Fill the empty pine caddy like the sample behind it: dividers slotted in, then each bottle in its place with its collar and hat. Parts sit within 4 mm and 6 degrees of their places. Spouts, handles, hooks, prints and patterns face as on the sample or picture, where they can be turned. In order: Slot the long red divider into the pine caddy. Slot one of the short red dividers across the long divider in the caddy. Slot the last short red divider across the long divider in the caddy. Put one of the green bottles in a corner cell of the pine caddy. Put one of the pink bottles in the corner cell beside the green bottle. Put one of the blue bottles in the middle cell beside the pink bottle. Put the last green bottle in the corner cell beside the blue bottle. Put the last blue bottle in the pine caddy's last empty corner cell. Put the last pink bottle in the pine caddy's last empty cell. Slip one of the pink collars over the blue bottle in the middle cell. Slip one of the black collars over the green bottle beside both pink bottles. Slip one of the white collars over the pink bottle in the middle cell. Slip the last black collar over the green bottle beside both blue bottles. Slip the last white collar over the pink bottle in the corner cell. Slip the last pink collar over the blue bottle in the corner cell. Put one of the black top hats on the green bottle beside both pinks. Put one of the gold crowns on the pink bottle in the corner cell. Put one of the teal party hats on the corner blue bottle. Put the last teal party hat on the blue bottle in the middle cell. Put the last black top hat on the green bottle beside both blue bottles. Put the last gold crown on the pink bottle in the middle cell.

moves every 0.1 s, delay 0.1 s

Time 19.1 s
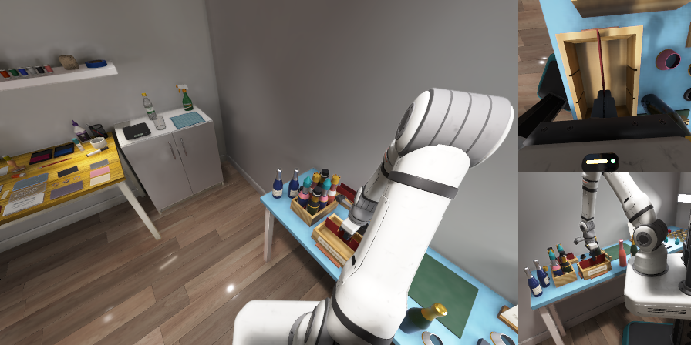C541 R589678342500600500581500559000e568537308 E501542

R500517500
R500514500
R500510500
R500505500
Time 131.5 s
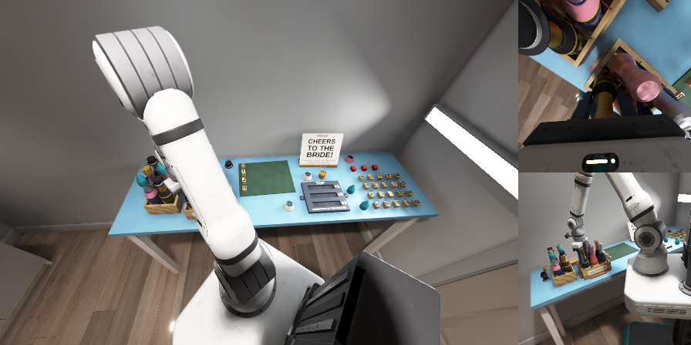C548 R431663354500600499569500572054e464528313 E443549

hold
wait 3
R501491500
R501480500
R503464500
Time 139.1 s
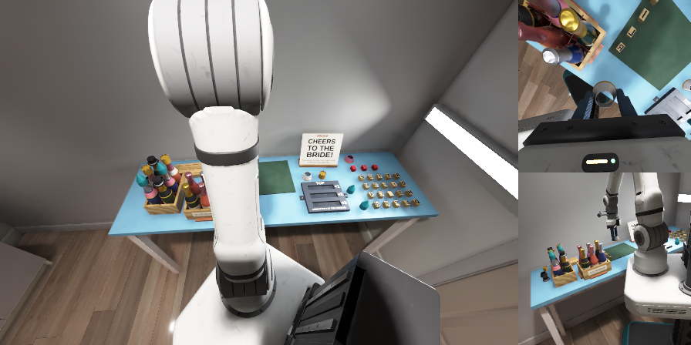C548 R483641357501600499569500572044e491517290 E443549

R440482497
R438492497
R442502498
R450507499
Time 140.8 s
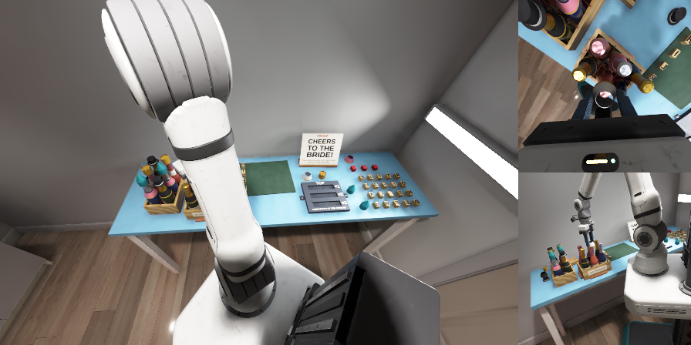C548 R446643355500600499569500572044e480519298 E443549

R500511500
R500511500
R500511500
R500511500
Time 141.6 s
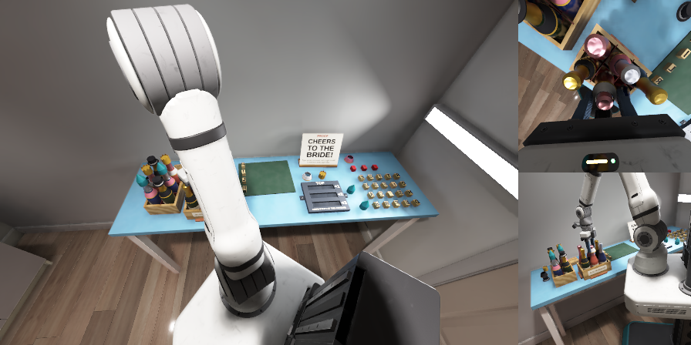C548 R446654355500600499569500572044e475522307 E443549

R500524500
R500518500
R500510500
R500504500
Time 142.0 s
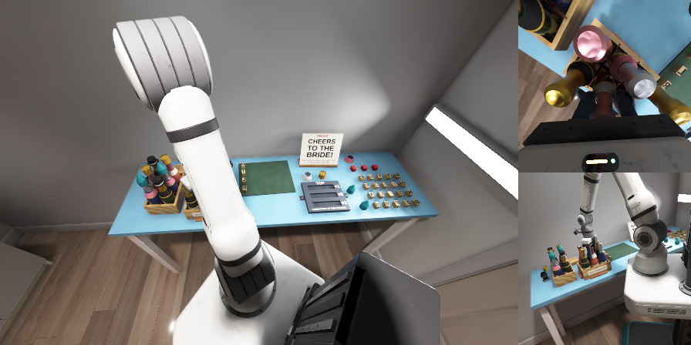C548 R446663355500600499569500572044e471525313 E443549

hold
hold
hold
R500500500500500500510
hold
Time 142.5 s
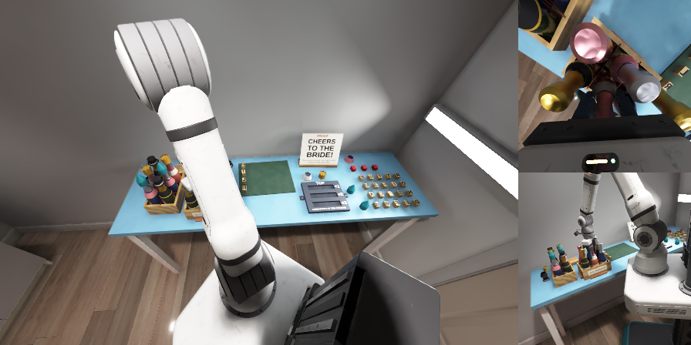C548 R446663355500600499569500572044e471526313 E443549

hold
hold
hold
hold
R500490500
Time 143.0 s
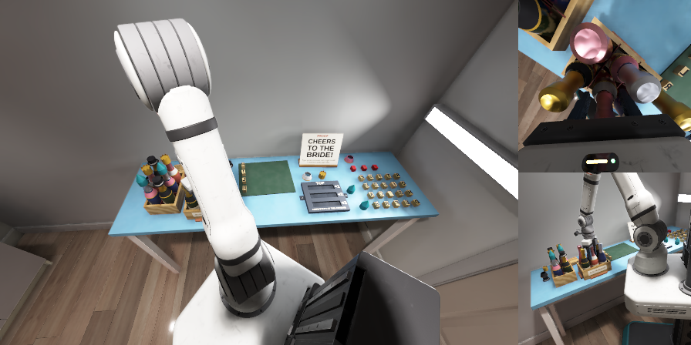C548 R446663355500600499569500572054e471526313 E443549

R500478500
R498461502
R495450505
R489445512500501500500
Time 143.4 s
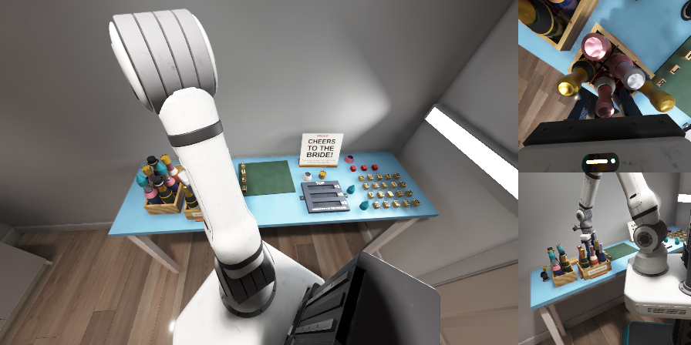C548 R445650356500600499569500572054e476521304 E443549

R482448519500502500500
R470459530500502500500
R460472540500502500500
R454482547500503500500
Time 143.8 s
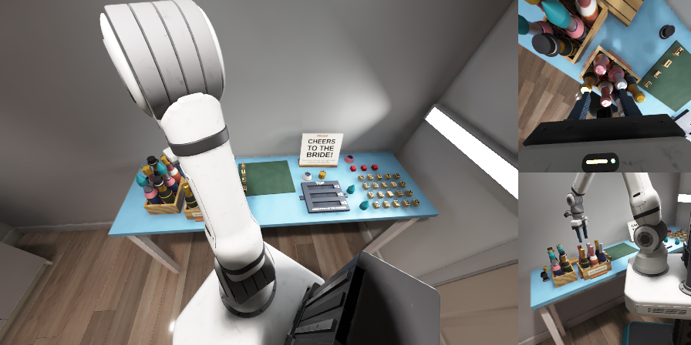C548 R434632367500600500571500570054e476521303 E443549

R452487549500503500500
R451489547500502500500
R449491545500502500500
R445495542500503500500
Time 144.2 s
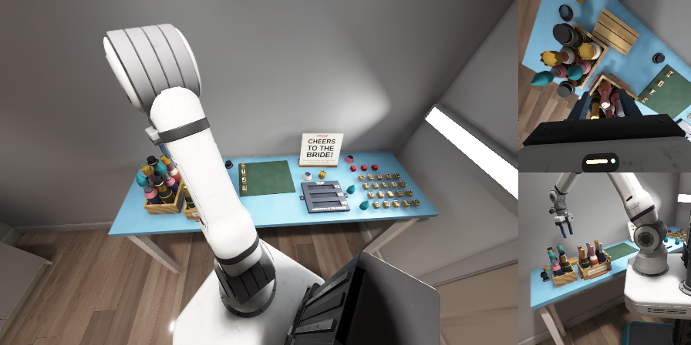C548 R415628386501600499574500568054e463530318 E443549

R442501537501503500500
R439509529501503501500
R439518522501503501500
R445532514500503501500
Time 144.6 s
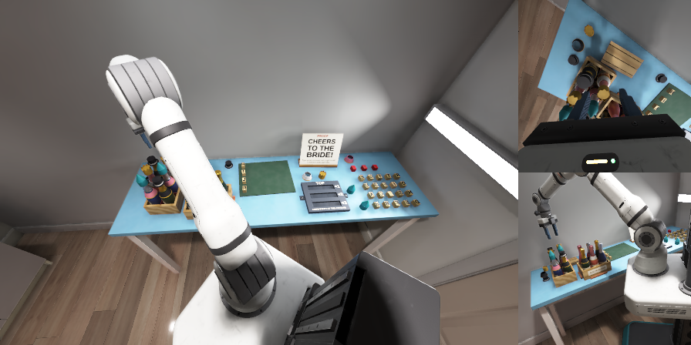C548 R391630399501600499576500565054e448545330 E443549

R453545508500503500500
R460555503
R463558501501502501500
R465560499501502501500
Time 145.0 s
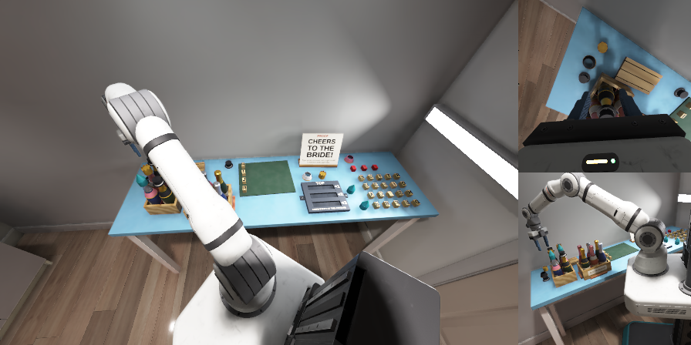C548 R374651401501600499578500562054e434563337 E443549

R466560497501502501500
R472558496500502501500
R479553497500502501500
R489541498
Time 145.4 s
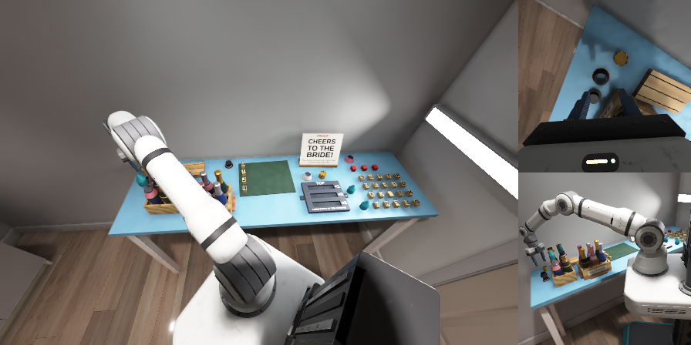C548 R363674400501600499580500560054e425581340 E443549

R495528499
R499513500
hold
hold
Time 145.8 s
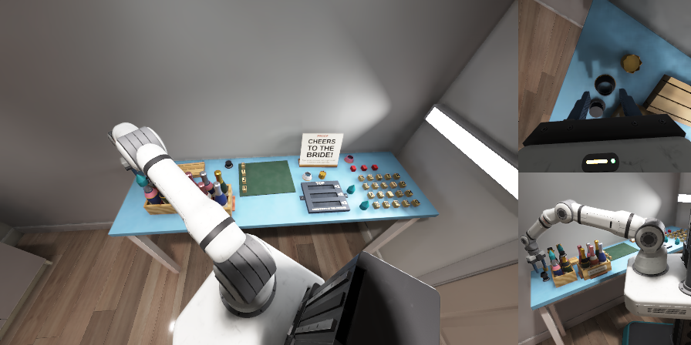C548 R361681399500600499580500559054e423586341 E443549

hold
R501505500
R501511500
R501516500
R500517501
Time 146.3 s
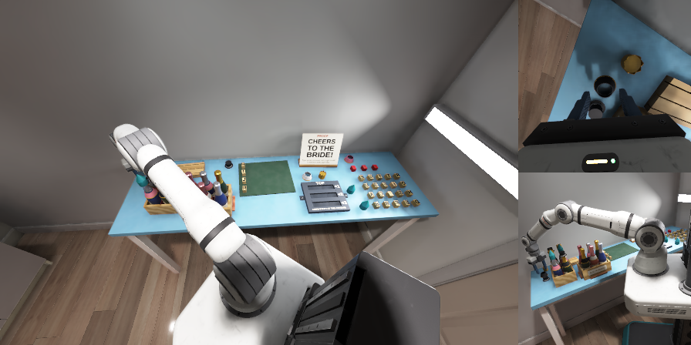C548 R361685399500600499580500559054e423588341 E443549

R500515501
R500512500
R500506500
R500502500
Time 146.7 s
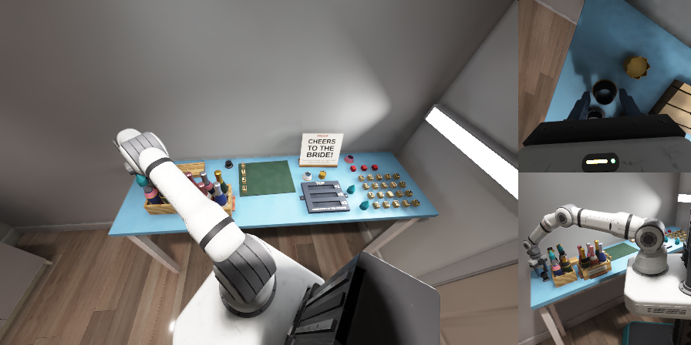C548 R361690400500600499580500559054e422591342 E443549

hold
hold
hold
R500499500500500500490
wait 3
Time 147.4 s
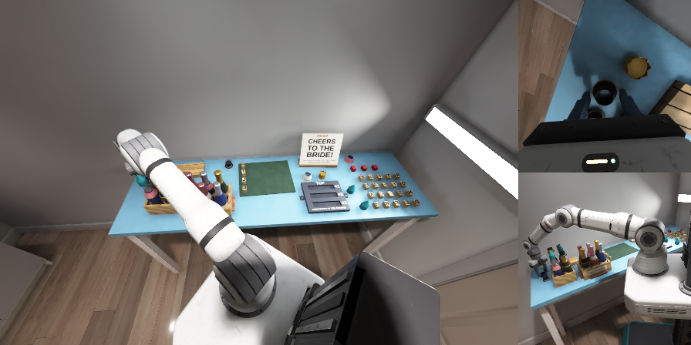C548 R361690400500600499580500559045e422592342 E443549

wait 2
R501501499
R501503499
R500504500
R500506500
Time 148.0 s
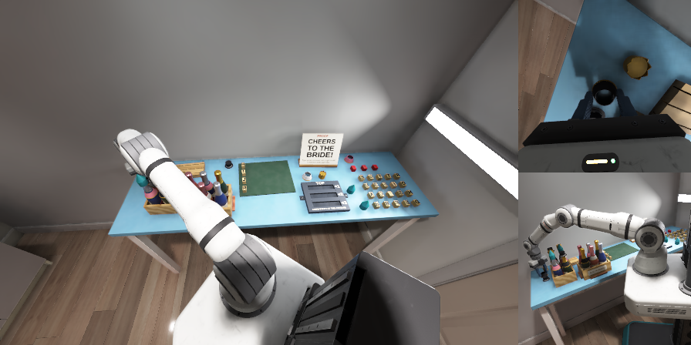C548 R361690400500600499580500559044e422592342 E443549

R500506500
hold
hold
hold
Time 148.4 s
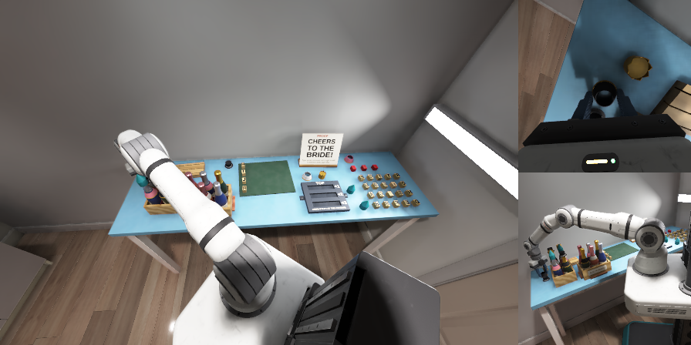C548 R361691400500600499580500559044e422592342 E443549

R501495500
R501485500
R504467501
R509454502500499500500
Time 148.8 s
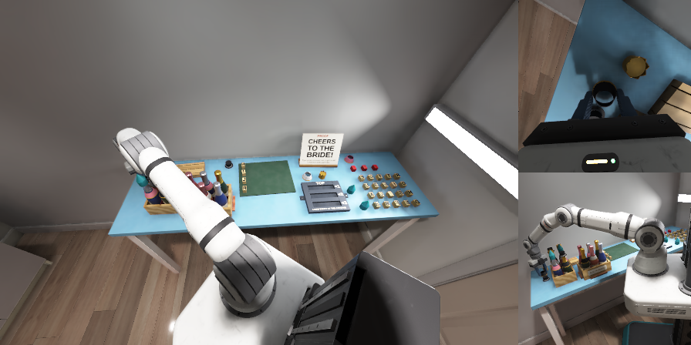C548 R362685400501600499580500559044e423588342 E443549

R517446506500498500500
R524444508500497500500
R528442508500497500500
R530442507500497500500
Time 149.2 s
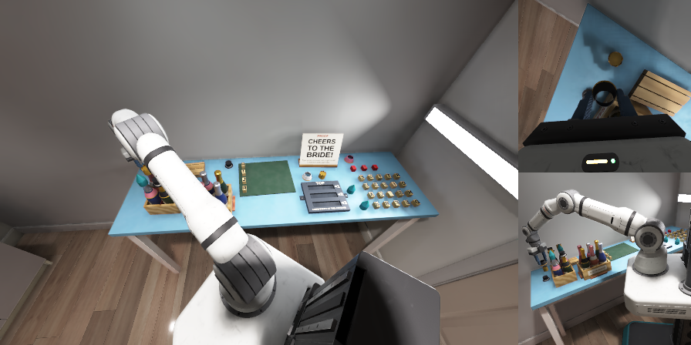C548 R370663402500600500578500562044e431571340 E443549

R532444506500497499500
R535447506500496499500
R542453504500496500500
R550460501500496500500
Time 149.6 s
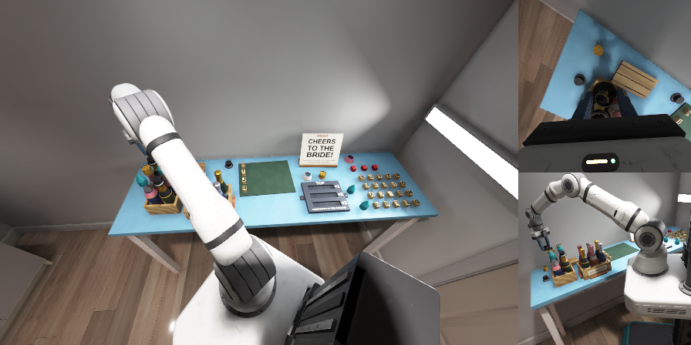C548 R384642405500600500575500566044e442555337 E443549

R556468497500496500500
R558475492500496499500
R560485486499496499500
R560493480499496499500
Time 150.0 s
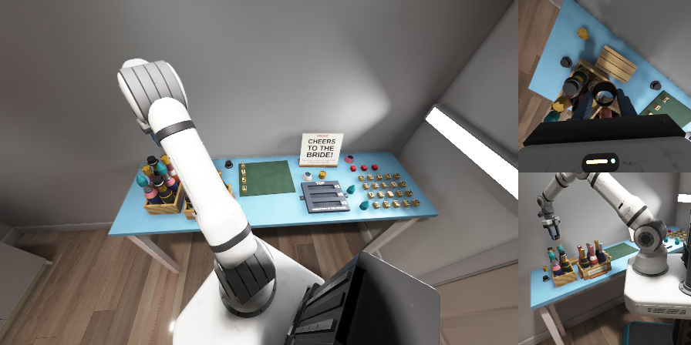C548 R407632402500600500571500570044e456540330 E443549

R559499474500496500500
R557501470500496500500
R556502467500496499500
R555504466500496499500
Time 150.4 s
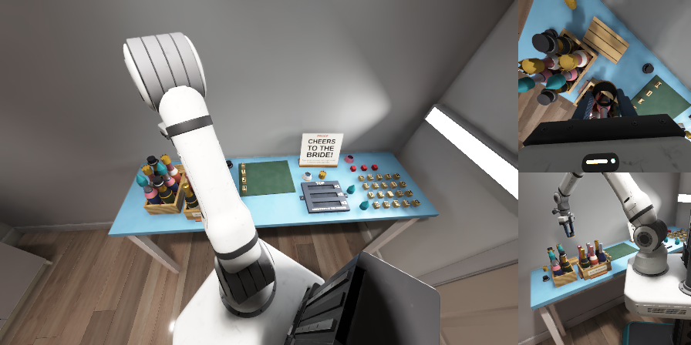C548 R430632390500600500567500574044e470528319 E443549

R554505464500496499500
R553505464499497500500
R548507468499497500500
R541510473
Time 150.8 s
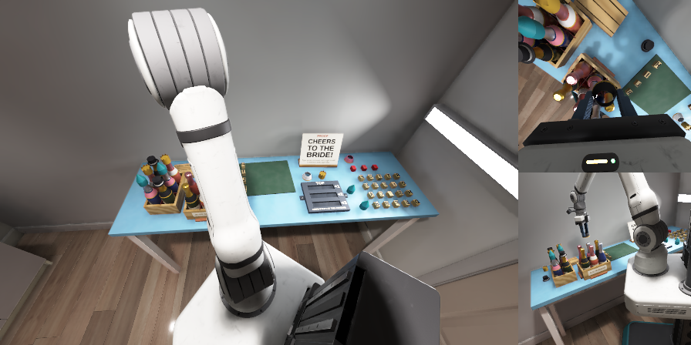C548 R451634377499600500564501577044e480521307 E443549

R529512481500499499500
R518512489500499499500
R507508495
R502504499
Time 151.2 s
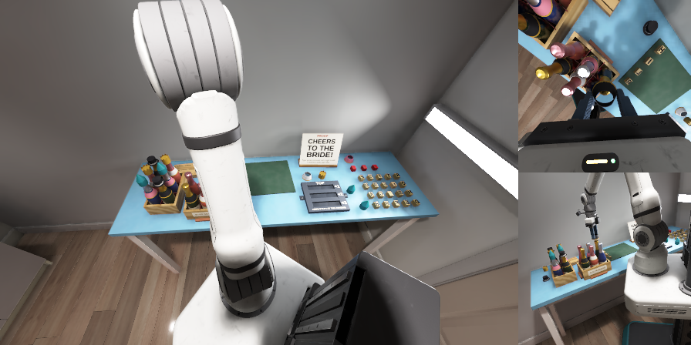C548 R460638371500600500562500578044e484520303 E443549

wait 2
R500500500
hold
R500502500
R500506500
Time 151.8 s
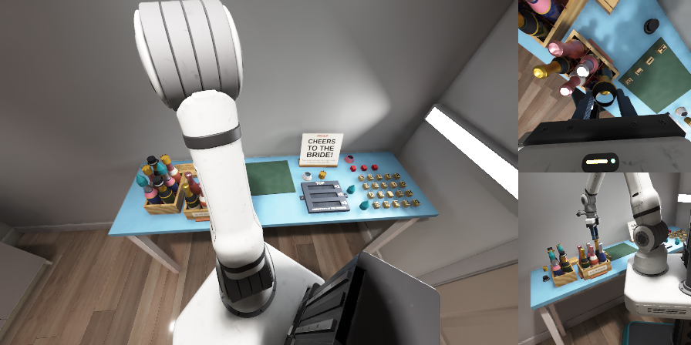C548 R460639371500600500562500578044e483520304 E443549

R500510500
R500511500
R500511499
R500511500
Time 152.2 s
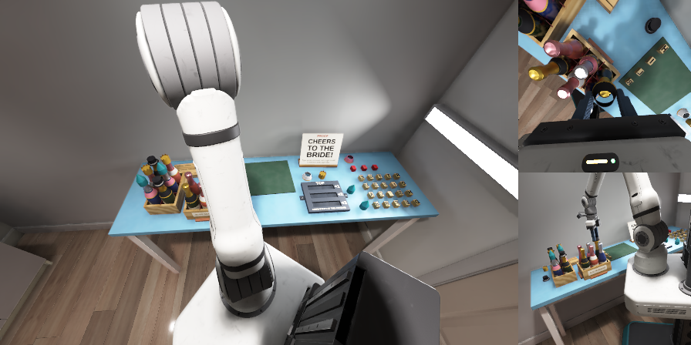C548 R460643371500600499562500578044e482521306 E443549

R500511500
R500511500
R500511500
R500511500
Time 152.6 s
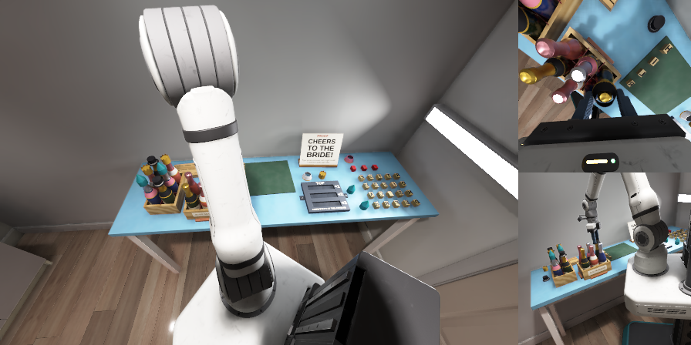C548 R460647371500600499562500578044e481522309 E443549

R500514500
R500519500
R501524500
R500526500
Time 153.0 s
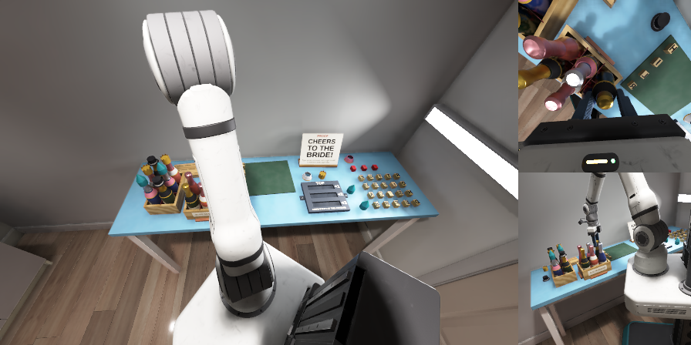C548 R460654371500600499562500578044e479525315 E443549

R500523500
R500517500
R500510500
R500505500
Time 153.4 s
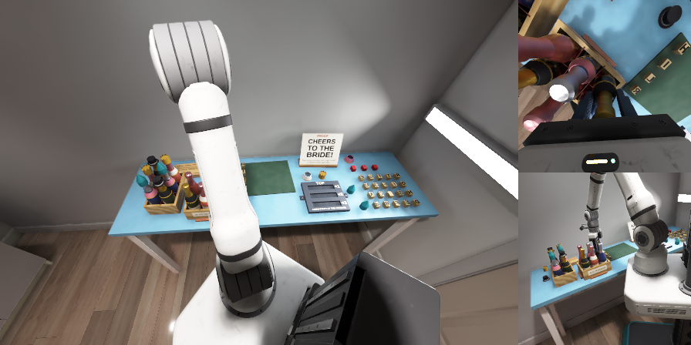C548 R460662371500600499562500578044e478527320 E443549

R500501500
hold
hold
hold
R500500500500500500508
